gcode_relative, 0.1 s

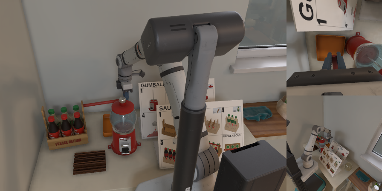R 624 75 196, 0 0 -100, -99 10 0, 14. Base. Camera -440 413 943, 78 -32 -54, -37 -93 1

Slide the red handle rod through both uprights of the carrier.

G91 G1 X0.4 Y5.0 Z-0.1 A0.0 B0.0 C0.0 S0.1
